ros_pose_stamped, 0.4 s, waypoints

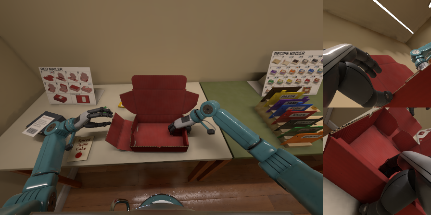R 446 -96 16, 0 3 -100, 5 100 3, 60, tips 15 10 124, 21 87 125, 4 83 124. L 449 245 139, 27 -88 -40, -11 38 -92, 42, tips 16 -20 124, 21 -76 125, 4 -77 125. Base. Head 0 48. Camera 137 0 565, 67 0 -74, 0 -100 0
right_pose: {position: {x: 0.4464, y: -0.0959, z: 0.0157}, orientation: {x: 0.025, y: 1.000, z: 0.013, w: 0.001}}
right_gripper: {position: 0.0599}
right_thumb: {thumb_x: 0.0151, thumb_y: 0.0100, thumb_z: 0.1242}
right_index: {index_x: 0.0210, index_y: 0.0871, index_z: 0.1251}
right_middle: {middle_x: 0.0044, middle_y: 0.0828, middle_z: 0.1245}
left_pose: {position: {x: 0.4486, y: 0.2445, z: 0.1391}, orientation: {x: -0.122, y: 0.827, z: -0.543, w: 0.083}}
left_gripper: {position: 0.0418}
left_thumb: {thumb_x: 0.0162, thumb_y: -0.0199, thumb_z: 0.1239}
left_index: {index_x: 0.0210, index_y: -0.0765, index_z: 0.1250}
left_middle: {middle_x: 0.0044, middle_y: -0.0768, middle_z: 0.1251}
base: {forward: 0.0000, left: 0.0000, turn_left: 0.000}
head: {pan: -0.001, tilt: 0.837}

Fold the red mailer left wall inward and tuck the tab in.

right_pose: {position: {x: 0.4451, y: -0.0980, z: 0.0063}, orientation: {x: 0.026, y: 1.000, z: -0.001, w: 0.000}}
right_gripper: {position: 0.0580}
right_thumb: {thumb_x: 0.0148, thumb_y: 0.0106, thumb_z: 0.1243}
right_index: {index_x: 0.0210, index_y: 0.0859, index_z: 0.1253}
right_middle: {middle_x: 0.0044, middle_y: 0.0816, middle_z: 0.1248}
left_pose: {position: {x: 0.4495, y: 0.1923, z: 0.1631}, orientation: {x: -0.077, y: 0.833, z: -0.545, w: 0.051}}
left_gripper: {position: 0.0432}
left_thumb: {thumb_x: 0.0182, thumb_y: -0.0189, thumb_z: 0.1249}
left_index: {index_x: 0.0208, index_y: -0.0769, index_z: 0.1247}
left_middle: {middle_x: 0.0046, middle_y: -0.0765, middle_z: 0.1250}
head: {pan: -0.003, tilt: 0.839}
